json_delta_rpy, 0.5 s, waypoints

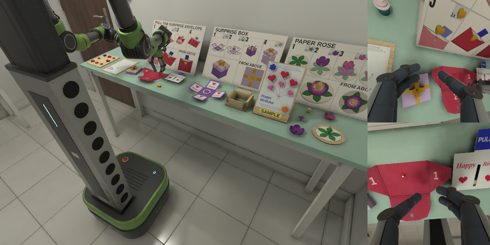R 495 -36 856, -8 0 -100, -11 -99 1, 31, tips 0 -23 146, 12 23 146, -12 27 147. L 550 166 904, 43 -31 -84, -12 -95 29, 35, tips 0 27 145, 12 -25 147, -12 -25 147. Base. Camera -461 -794 1446, 64 40 -65, 48 -87 -7

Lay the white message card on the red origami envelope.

{"right": {"position": {"x": 0.0, "y": -0.1, "z": 0.0}, "rotation": {"roll": 0.1, "pitch": -0.1, "yaw": 0.0}, "grip": 0.11, "thumb": {"thumb_x": 0.0, "thumb_y": 9.4, "thumb_z": 0.0}, "index": {"index_x": 0.0, "index_y": -8.4, "index_z": 0.0}, "middle": {"middle_x": 0.0, "middle_y": -9.2, "middle_z": 0.0}}, "left": {"position": {"x": 0.1, "y": -0.1, "z": 0.0}, "thumb": {"thumb_x": 0.0, "thumb_y": 0.3, "thumb_z": -0.6}, "index": {"index_x": 0.0, "index_y": 0.0, "index_z": 0.5}, "middle": {"middle_x": 0.0, "middle_y": 0.0, "middle_z": 0.5}}, "base": {"forward": 0.1, "left": 0.2, "turn_left": 0.0}}
